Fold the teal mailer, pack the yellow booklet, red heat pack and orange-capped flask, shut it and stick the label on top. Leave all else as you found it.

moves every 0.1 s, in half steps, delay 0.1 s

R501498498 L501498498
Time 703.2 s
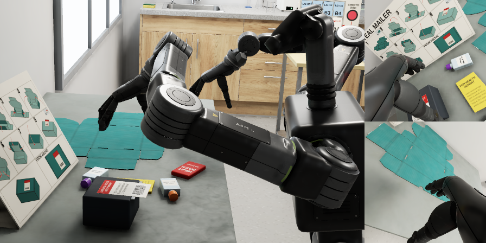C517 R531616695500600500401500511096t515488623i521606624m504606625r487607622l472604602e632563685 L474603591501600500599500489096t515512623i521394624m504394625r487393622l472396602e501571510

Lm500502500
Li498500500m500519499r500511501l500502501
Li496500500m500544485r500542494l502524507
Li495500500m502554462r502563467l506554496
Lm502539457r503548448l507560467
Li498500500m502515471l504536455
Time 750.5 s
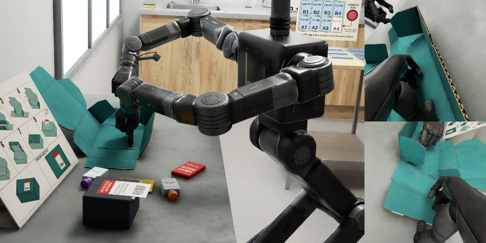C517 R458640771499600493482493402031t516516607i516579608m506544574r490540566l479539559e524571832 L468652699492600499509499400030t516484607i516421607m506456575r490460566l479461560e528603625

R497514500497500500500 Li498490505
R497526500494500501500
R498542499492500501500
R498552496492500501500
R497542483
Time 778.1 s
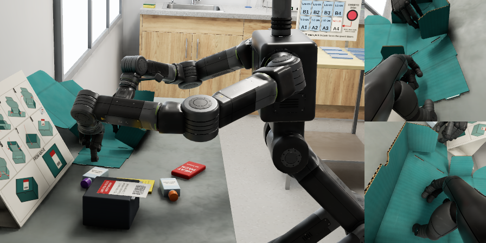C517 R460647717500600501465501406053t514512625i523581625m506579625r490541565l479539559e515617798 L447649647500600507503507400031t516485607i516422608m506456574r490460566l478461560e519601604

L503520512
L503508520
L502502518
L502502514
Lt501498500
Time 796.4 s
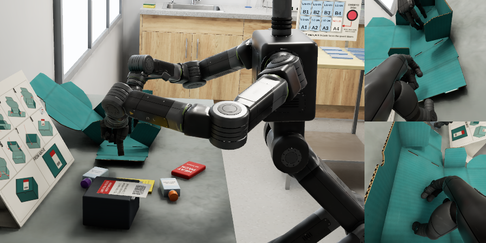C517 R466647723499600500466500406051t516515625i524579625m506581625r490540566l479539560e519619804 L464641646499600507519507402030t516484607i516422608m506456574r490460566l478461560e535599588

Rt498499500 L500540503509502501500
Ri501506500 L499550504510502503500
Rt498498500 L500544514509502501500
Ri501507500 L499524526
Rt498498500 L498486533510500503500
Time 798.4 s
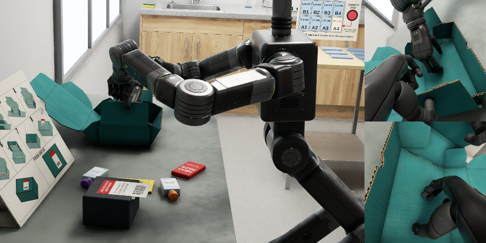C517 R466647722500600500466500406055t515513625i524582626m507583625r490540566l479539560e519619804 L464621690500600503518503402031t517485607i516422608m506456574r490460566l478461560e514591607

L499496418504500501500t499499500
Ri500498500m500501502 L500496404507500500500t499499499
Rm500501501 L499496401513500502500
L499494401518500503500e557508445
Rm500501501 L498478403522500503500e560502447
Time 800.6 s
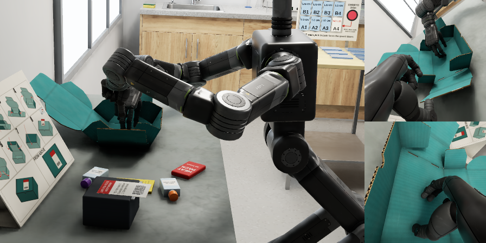C517 R466647722499600500467499406055t515512624i524580626m506582626r490540566l479539560e519619804 L464611650495597525517526405030t516484607i516422608m506456574r490460566l478461560e535592587

Lt502511514i502485515m499492528
Lt500520515i504478514m499465546
Rm500496500 Lt498521509i505481507m501444539
Rt497503500 Lt500515502m501450519
Rm500495500 Lt499506499i504498499m501473502
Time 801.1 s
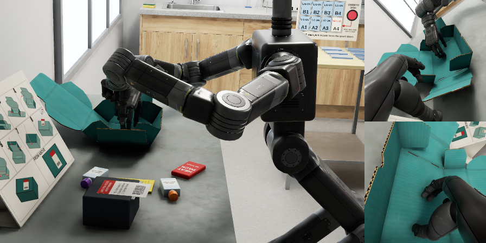C517 R466647722499600500467499406055t515512624i524581625m506582625r490540566l479539560e519619804 L464611650496597525517526405094t516509624i521395624m506405626r490460566l478461560e535592587

Lt499503499m500489499
hold
R504524508t498504500 L500498510t500493501i501502500m500505500
R506508509 L504496530496496499500t500486501i501507500m500512500
R506484512500500500500i501500499 L507492556491492499500t500485501i500508499m500512500
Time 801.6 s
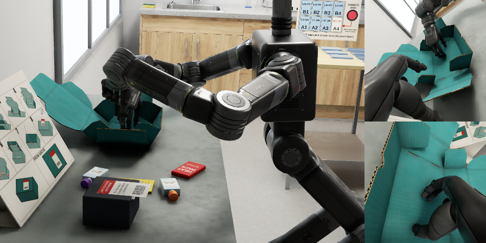C517 R466647722500600500467500406054t514513624i523582625m506581625r490540566l479539560e519619804 L464611651496597524518525405087t515504624i524403627m506401625r490460566l478461560e534592587

R508446516497498500500m500495500 L514486586485488497500t500488500m500512500
R510410520492498504500t501499500i500499500m500499500 L520482610482486494500t500489500i500507499m500512500e457474529
R510396534484498506500t502498500m500503500 L521488618481484496500t500494500i500511500m500510500e447470541
R508406547479504505500 L515500616482486497500t500495500i500505500m500505500e442476550
R498424550482518502500 L508516616483490496500i500505500m500503500e437486561
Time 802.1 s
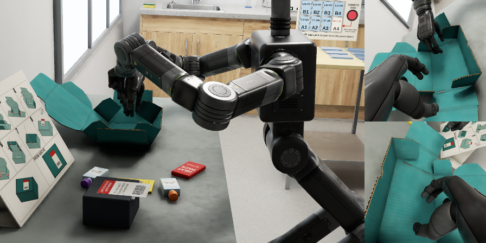C517 R468631727497600493468493406051t514514624i524581625m507579625r490540566l479539560e519614809 L467609672497599511528512405057t515489624i523416625m506417625r490460566l478461560e527588592

R492448546487532494500t500499500m500501500 L503532613486492495500t500495500i500502500m500502500
R485468538494546488500 L498546606488494496500t500501500i500501500m500501500
R483478534499556484500 L498558592490494497500t500501500i500501500
R482482532502562484500 L500576566
R482484532502562484500 L502590538497498500500
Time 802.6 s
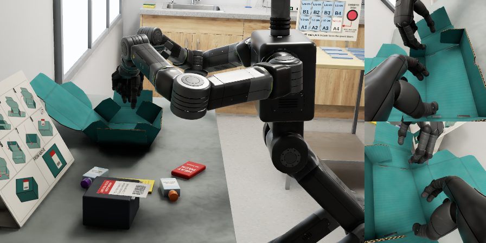C517 R465621737500599486437489423053t515513624i524581625m507580625r490540566l479539560e523610817 L467619698501600500534499406054t515487624i523418625m506419625r490460566l478461560e513587608

R481482530502562484500 L503590517e500538510
R481484530500562483500 L504584505
R481484530500562483500 L503576500
R482486532502558484500 L501568498500500500500
R486486527502548487500 L501552498
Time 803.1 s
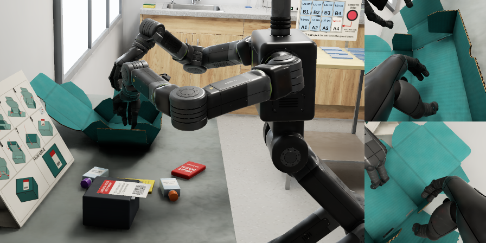C517 R459617746508599485405503469053t515513624i524581625m507580625r490540566l479539560e521605817 L467642701501600499535499406053t515487624i523419625m506419625r490460566l478461560e512598612

R490490517501534491500 L501534498
R497494508 L503516500
hold
hold
R503498500500500500500
hold
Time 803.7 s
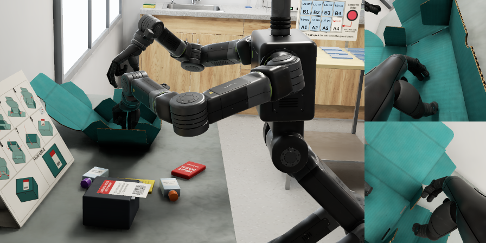C517 R458616748509598484401507484053t515513624i524581625m507580625r490540566l479539560e520604816 L467646701501600499535499406053t515487624i523419625m506419625r490460566l478461560e513600612

hold
hold
R501498498
R502498497 L505498496
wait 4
L501502498
L501508498
L503512500
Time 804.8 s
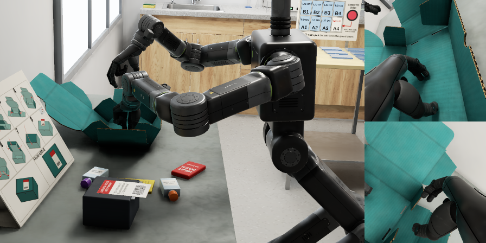C517 R458616748509598484401507484053t515513624i524581625m507580625r490540566l479539560e520604816 L467647701501600499535499406053t515487624i523419625m506419625r490460566l478461560e513600611

L503514500
L503518500
L502520497
Li501499500m501498501
L502522497t500499500
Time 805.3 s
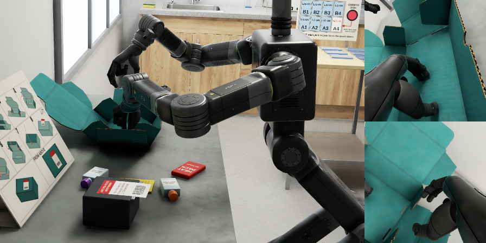C517 R458616748509598484401507484053t515513624i524581625m507580625r490540566l479539560e520604816 L467647701500600500535500406053t515488624i523420625m506421625r490460566l478461560e513601612

hold
Lm500497501
Lt499498500i500498501
Rt500499500i500501500 Lm500496501
Rt500490501i500512499m500507500r500500503
Rt499474498i499530494m499517498r499505523l501497509 Lm500496501
Rt499462490i498540486m498535491r497535546l498514536 Lt498498500m500496501
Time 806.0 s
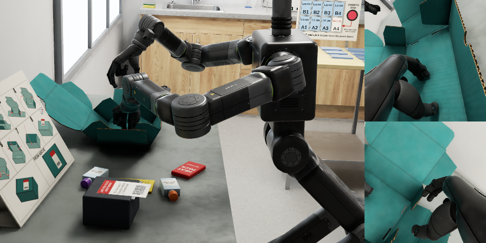C517 R458616748509598484401507484076t514501625i524596624m506589625r491540574l479538562e520604816 L467647701500600501535500406053t516488624i524420625m506420625r490460566l478461560e513601612

Rt499465484i497534483m498540485r493576538l493554542 Li500497500
Rt499477485i498519488m498527487r498581511l491581515 Lm500496501
Rm499514491r502552491l492565489 Lt498497500
Rt502496495r503519491l498530482 Li500497501
Rt502499498m500503498r501506496l500509491 Lm500496502
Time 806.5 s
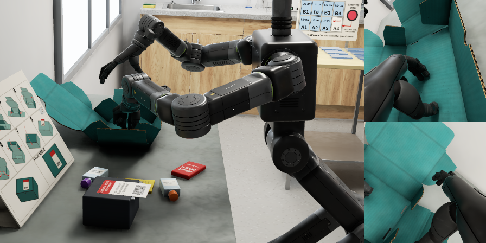C517 R458616748509598484401507484096t514464607i521630607m504629609r488628606l469619590e520604816 L467647701500600500535500406053t515488624i524420625m506419625r490460566l478461560e513601612

R493504495500504500500l500506493
R482516484500512497500 L504526498t498497501
R466534471499520492500 Lm500496501
R456552461498528489500 Li501496500
R459562461500528490500
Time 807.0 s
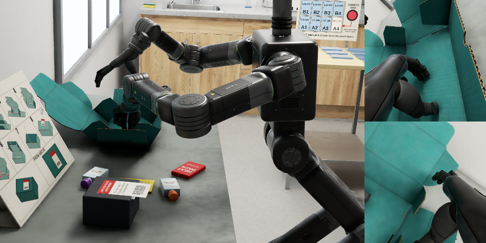C517 R454620744511598482401510493096t515464606i521630607m504630608r487630604l469625583e518605812 L467647701500600500535500406053t515487625i523420626m506419626r490460566l478461560e513601611

R484564474499520494500
R512554487500512500500 Lt498498499
R537532497500506507500
R550508499500502510500e522510528 L504524498
R556494501
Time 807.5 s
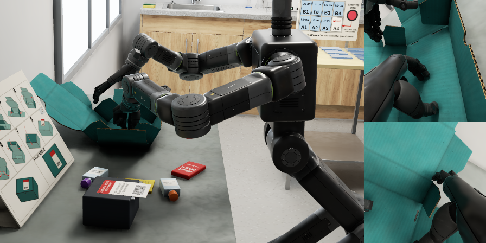C517 R455632739509598480401511507096t515464606i521630607m504630608r487631604l469625583e517611807 L467647701500600500535500406053t515487624i524420625m506419625r490460566l478461560e513601612

R559492500500500503500
R558496497 L503524500
R558504497m500498501
R554510497500500500500
R546518498501502506500m500497502 Lm501496501
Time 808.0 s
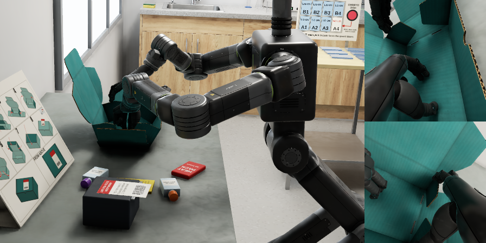C517 R470631739506598481400507507096t515464606i521630607m504632607r487631604l469625583e522613813 L467647701500600500535501406053t515487624i524419625m506419625r490460566l478461560e513601611

R531522495502502514500 Li501496500
R515524496502504521500m500496502
R505520496500504520500
R501516498500502514500m499496503
Rm499495503 Lm500496502
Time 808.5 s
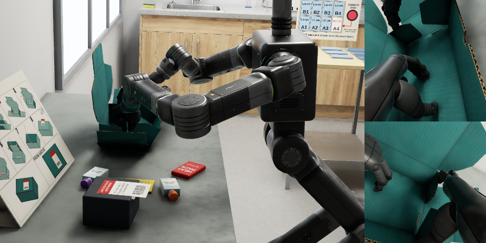C517 R474635738491598482401493510096t515464606i521630607m505632607r487631604l469625583e526617815 L467647701500600500535500406053t515487624i524419625m506419625r490460566l478461560e513601611

hold
L503526500m500497502
hold
Rt500501502i500498502m499494504r500499502l501498502 Lt498498501
R494500501t500507506i500493506m500491507r500493506l502494507
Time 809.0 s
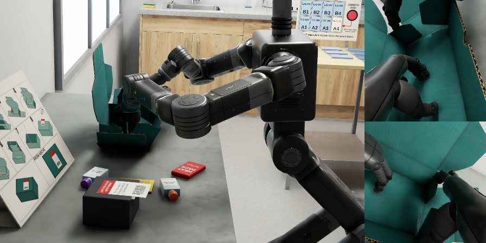C517 R474636738489598482401490509096t515464606i521630607m504631608r487631604l469625583e527618816 L467647701499600500535500406054t515488624i524419625m506419625r490460566l478461560e513601611

R490498500t500512510i500488510m500487511r500488510l502491510
R487498501t500503503i500487509m500486510r500488509l502492508 L502526497i500500501
R486500502t500497497i500487509m499484510r500488508l501490509 Lm501495502
R485502504t500495495i500494504m499483510r500495503l500491507 Li499501500
R485502504501500496500i500494503r500496503l500495504 Lt499497499i499500499m501499500
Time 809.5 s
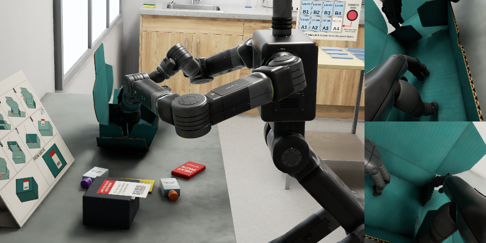C517 R472633738487597482401489509096t516465608i521612621m505621619r488614617l472610598e526617816 L467647701500600500535500406054t515487625i524416626m506419626r490460566l478461560e513601612

R488504503t500511507i500494502m499494501r500496503l500497502 Lt500493499i499503499m500503499r500500498l501500499
R489506502t500523514i500486504m499492500 Lt501488499i499505500m500506499r500500497l501500497
R489506502t501537515i500479505m499487501 Lt501488499r500500497
Rt500534511r500497501l500497502 Lt501489499i500505500m500502500r500500497l501500497
Rt501530505i500484504m499485506r500495501l500495503 Lt501493499m500498500r500500497
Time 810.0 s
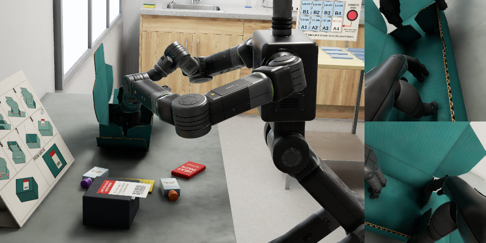C517 R471633739489598482401490509095t516491623i521590627m505611620r488609620l472607601e525616815 L467647701500600500535500406051t515486624i523416625m506425624r490460562l479461556e513601612

Rt500524502i500490502m499486506r500491501l500493504 Lt501495500i500504500r500500497l500500498
R492508501t500516501i500497500m499489505r500492501l500494503 L501526498t501497500m500497500r500499498
Rt500508500i500504498m499490503r500494500 L502528497t501498500i500503500l500499499
R490514500t500501499i500512498m499493502 Lt501499500r499499501l500499500
Rt500497499i500514498m499495502 L502528497r499500502l500500501
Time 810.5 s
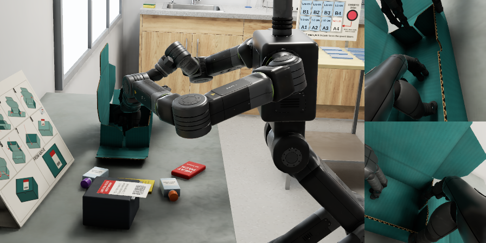C517 R471632739487598482401489509087t516493623i520583629m505608624r488598621l472599605e526616815 L467647701500600500535500406052t514486624i523416625m506421625r490459560l479460554e513601612

Rt499495499i500513498m499496502 Lm500499501r500500503l500500502
R494514501t499494498i500510497m499497502l501499501 Lt501499501i501502501l500501502
Rt500494498i500507498 Lr500500502
Rt500496498i501505498 Lt501500500l500500501
Rt500499500 Lr500500501l501500501
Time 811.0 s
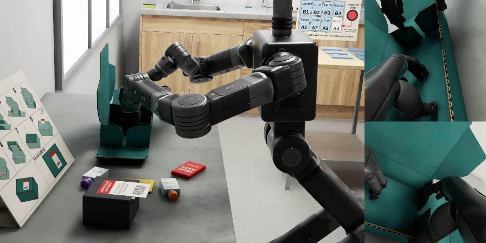C517 R471632739486597482401488510096t515484620i520593628m505607624r488598621l472598606e526616816 L467647701500600500535500406052t514486624i523417625m506421625r490459563l478461557e513601612

Rt500503502i500503499m499497502 L496502499500500500500t501497500m500502500r500500501
Rt500508503i500500499m499496502 L500498497498500499500t501485499i500508500m500507499
Rt500507502i500501499 L503492495t502471494i499515498m500514496r500500498l500499498
Rt500502500i500504498 L509462491500502500500t504461487i498522496m500520494r500500497l500500497
Rt500498499i500506498m499497501 L508426486503502502500t499510502i501500500m500496502r500501503l500500502
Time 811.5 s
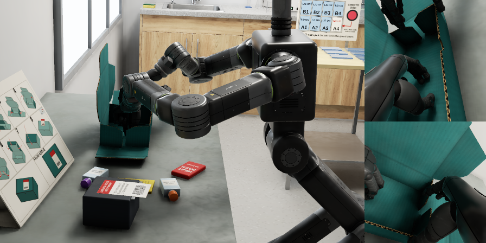C517 R470632739486597482401488509096t515488621i521590628m505607624r488598621l473598606e526616816 L468645700500600500535500406008t517458618i522433624m506436621r490459562l479460556e514601611

Rt500497499i500507498 L504414481509502504500t498523506r500501503l500501503
Rt500497499i500507498m498498501 L502448484508502503500
Rt500498499 L500482493r500500501l500500501
Rt500501500
Rt500503501i501503499m499497502
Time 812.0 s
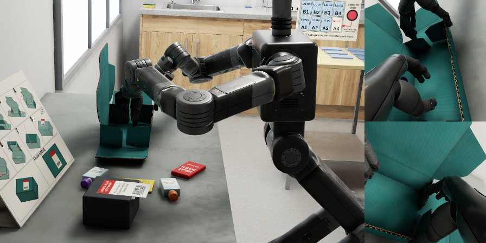C517 R470632739486597482401488509096t515483619i520593628m505607624r488598621l473598606e526616816 L469634698498600505534505406040t515480624i524426625m506425625r490460566l478461559e515597607

R499500502500500500500
Rt500503501 L500500500
hold
hold
hold
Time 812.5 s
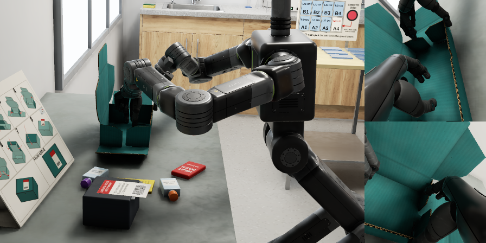C517 R470632739485597482401487509096t515484620i521592628m505606625r488598621l473598606e526616816 L468634698498600504534505406040t515481624i524426625m506425625r490460566l478461559e515597607

Rt500499500i500506498 L502466487508502503500
Rm499498501 L501436471515504506500
Rt500498500i500507498 L503420444520506507500
R501502498t500499499m499499500 L506428423520508507500
L505440403517510504500
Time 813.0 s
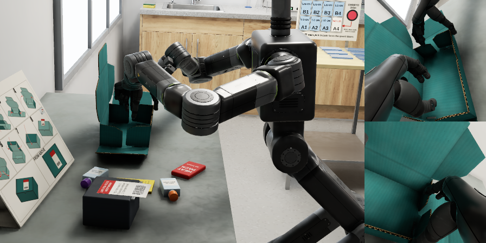C517 R470632739485597482401487509096t515481620i521594627m504607625r488598621l473598606e526616816 L469621689494599516530517406040t515481624i524426625m506425625r490460566l478461559e522595598

Ri500505498 L504454395515512503500
Rt500502501i500504499 L500470390514512500500
Rt500506502i500501499m500497501 L497482387516514502500e555500458
Rt500511503i500498499m500495501 L492500387516516502500
Rt500509503i500499499 L486512385513520502500
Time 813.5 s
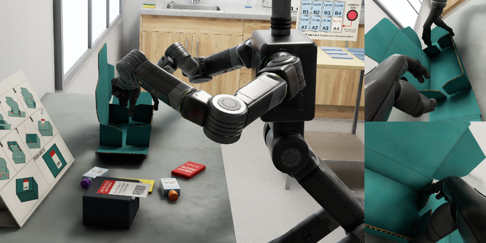C517 R470632739486597482401487509096t515486620i521592628m504607625r488598621l473598606e526616816 L468614662494595529519530406040t515481624i524426625m506425625r490460566l478461559e536595587

Rt500504501m500496501 L484522385513520502500
Rt500499500i500506498r500499500 L483524390513520502500
Rt500498500i500507498m500498501 L487522407512516501500
Rt500497500i500508498 L490516434507514500500
Rt500497499 L494508467503508500500
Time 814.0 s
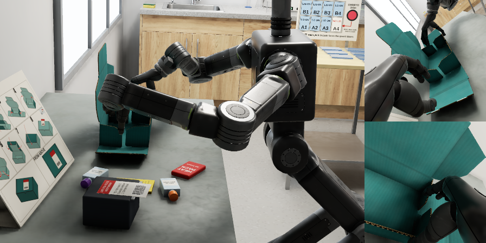C517 R470632739486597482401487509096t515486621i520591628m505606625r488597621l473598606e526616816 L465619640497592540506540409040t515481624i524426625m506425625r490460566l478461559e538598586

Ri501506498
Rt500499499 L502498501
Rt500499500i501505498m499499500
Ri500505498
Ri500505498
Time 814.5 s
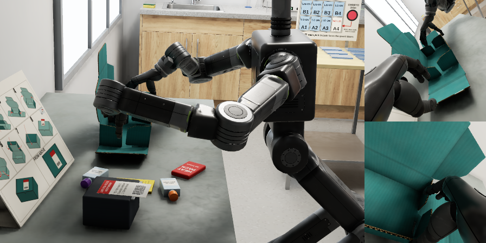C517 R470632739486597482401487510096t515482620i521593628m504606625r488597621l473598606e526616816 L465619637498591541503541409040t515481624i524426625m506425625r490460566l478461559e537599587

Ri500505498
Ri500505498 L499498504
Ri500505498
Ri500505498
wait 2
L502514497503500500500t500506500i500494500m500494500e504500498
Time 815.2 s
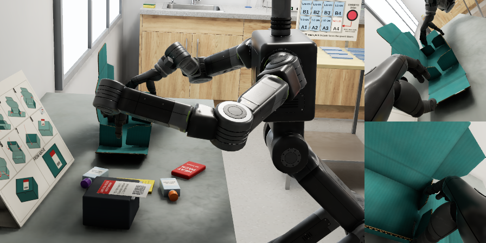C517 R470632739486597482401487509096t515481620i521594627m504606625r488597621l473598606e526616816 L465620637498591540503541409040t515481624i524426625m506425625r490460566l478461559e537599587

L503534490504500501500
L504560481507500500500
L503574475510500500500
L503584472511500498500
L503582475510500500500
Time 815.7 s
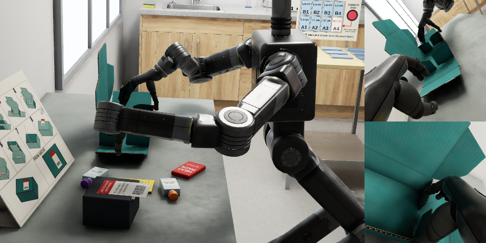C517 R470632739486597482401487509096t515481620i521594627m504606625r488597621l473598606e526616816 L465634632498588547504547412052t515486624i524420625m506419625r490460566l478461559e539604587

L502560494497504500500
Rt501500500 L500532517487506501500
L499506543492506501500e489496505
L500492562503502500500
Rt500501500 L502476563508500499500
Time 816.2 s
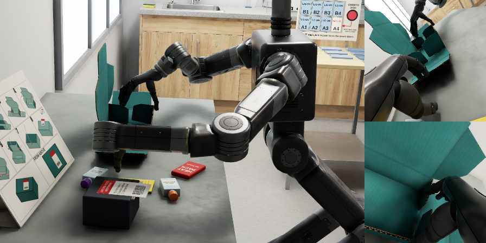C517 R470632739486597482401487510096t515480619i521595627m504607625r488597621l473598606e526616816 L465642637500589545501545411051t515487624i524420625m506421625r490460566l478461559e537607589

L503462558507500500500
Rm500498501 L502448553m500496500
L501442550m500495501
Rt501503501i500503498m500497501 L501442554496502499500
L501448560490502500500
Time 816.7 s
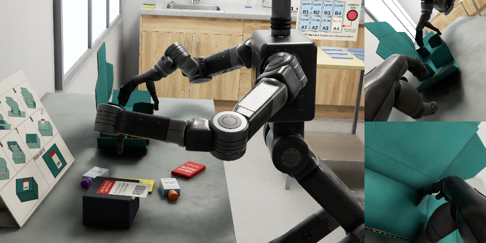C517 R470632739486597482401487510096t515481619i520594627m504608625r488597621l473598606e526616816 L465631650500588547501547412053t515487624i524420625m506418625r490460566l478461559e535605590

Rm500496501 L499450563487502501500m501500500e476476510
Rt500502501 L501452564487502501500m500501500e474476513
L501458567482502502500e464472519
L501464572474504501500e459470527
L500474576472504502500e453472535
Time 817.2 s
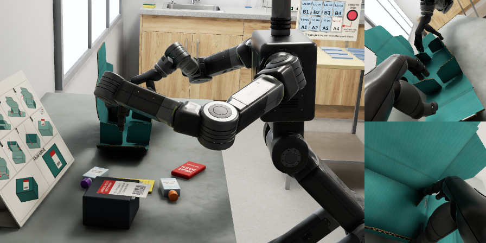C517 R470632739486597482401487510096t515482620i520593628m504608625r488597621l473598606e526616816 L464621666501594534498534406053t515487624i524420625m506419626r490460566l478461559e527599594

Rt500501500i501505498 L500484579474504501500e450474543
L501500577480504500500e454484544
Rt501500500 L499512573487506501500e460494543
L500534559503508500500
Rt500502501 L497548545517510500500
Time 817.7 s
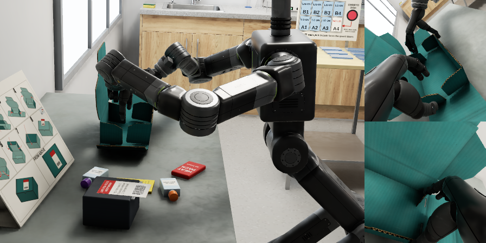C517 R470632739485597482401487510096t515482619i521594628m504608625r488597621l473598606e526616816 L464621682502598520494520402053t515487624i524420625m506419626r490460566l478461559e518596602

L500550527520508500500
Ri500504498 L500538517514506500500
Rt500501500i500504498 L500522507507504500500
Rt500500499i500504498
Ri500505498
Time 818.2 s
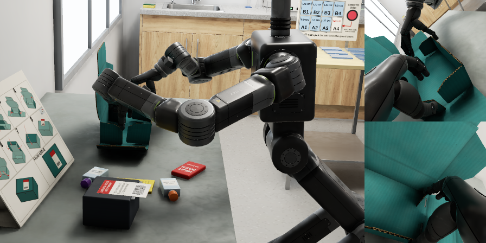C517 R470632739486597482401487510096t515482619i521594628m504608625r488597621l473598606e526616816 L463631687504595531489531406053t515487624i524420625m506419626r490460566l478461559e517604607

Rt500501500i500504498
Rt500505503i500502499m500495501 L503498500
Rt500509504i500500499m500494501
R500502500501500498500t500510503i500499499 L502492494
R502502501504500498500t500505501i500503498 L502480484
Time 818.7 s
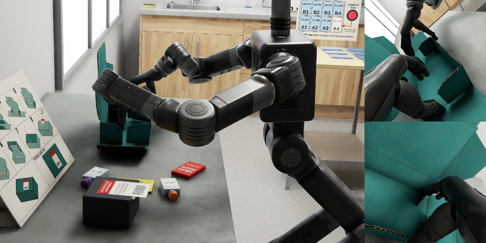C517 R470633739486597482401488510093t515489622i520590628m504603625r488597621l473598606e526616816 L463630687504595531489531406053t515487624i524420625m506419626r490460566l478461559e517604607

R502498504508500499500t500495499i501519494m500506498r500513499l500509495 L503472458500496500500
R505496503512500501500t500493499 L506474430500494500500
R503498502509500501500t500496499 L504486439500494500500
Rr500502499l499503498 L504494471
hold
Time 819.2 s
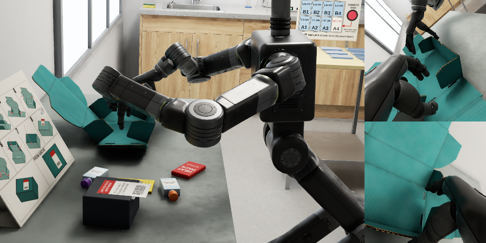C517 R470633739486598488401487509096t515484621i521604625m504609624r488610620l472607601e524616815 L464626676502595531492531405053t515487624i524420625m506419626r490460566l478461559e522602601

hold
R503498507507500500500l500502498 L503496451500494500500
R506498509513500502500 L505496400500488500500
R507498507518500503500l499503498 L505502376500486500500
R507498505517500500500 L506514399500488500500
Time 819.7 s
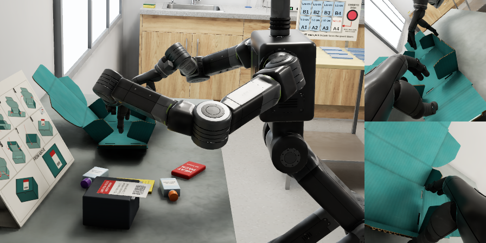C517 R471633741485599495401485508096t515485621i521605625m504609624r488610620l472606601e523615814 L464626662501595531498531405053t515487624i524420625m506419626r490460566l478461559e529602594

R503500507516500499500l499503498 L504536432503490500500e537504472
R500502510514500500500 L502552462504492501500
R502502511516500502500l500501499 L502554484504494501500
R503500510517500500500 L502542494503496500500
R503498507513500499500i500504498 L501522498
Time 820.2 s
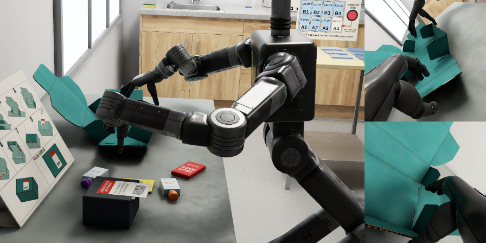C517 R471633743485598509401485506096t515485621i521605625m504609624r488610620l472606601e521613812 L465637651499594534504534406053t515487624i524420625m506419626r490460566l478461559e535605590

R502500504508500499500l499503498
R502500504504500501500
hold
hold
hold
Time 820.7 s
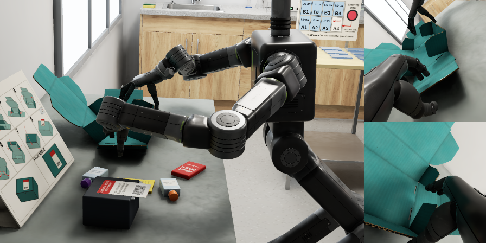C517 R471634744485598513401484505096t515485621i521604625m504609624r488610620l472606601e520613811 L464638651499594534504534406053t515487624i524420625m506419626r490460566l478461559e535605590

Rl500501499
hold
R502498504l500502499
hold
hold
Rl500501499
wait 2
R500488503t500495497i500512494m500506497r500505497l499506495 L502478504
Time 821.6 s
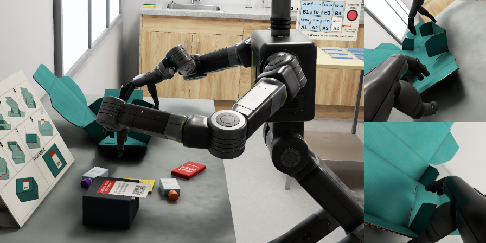C517 R471634744485598513401484505096t515485621i521604625m504609624r488610620l472606601e520613811 L464638651499594534504534406053t515487624i524420625m506419626r490460566l478461559e535605590

R502476504t500491495i500515491m500511493r500511493l499512491 L501458508500498500500
R498460506498498499500t502486492i500518488m500514490r500515490l498515487 L502434521497496500500
R489452509495494497500t499485489i500515487m500512490r500515488l498512489 L504424540493492500500
R467448518488486489500t499489490i500511490m500511491 L507426569484482498500e480462503
R444448527480478480500t499495494l499504495 L509438597476474495500e469458512
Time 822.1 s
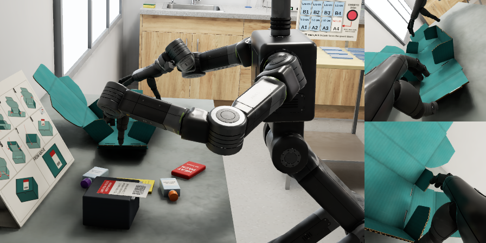C517 R470627745486598512401485504096t516469612i521624612m504624613r488626609l471620590e519610812 L464628655498595532507532406053t515487624i524420625m506419626r490460566l478461559e534602590

R426450535473470473500t500498498l499504495 L512450617473470496500e455458525
R417454537468466472500l499503496 L509460622473470496500e441460541
R427462529470470476500 L505472621476472495500e432464557
R446470521477478484500 L500486620479474495500e427466571
R473484510486488492500 L497504621482478494500
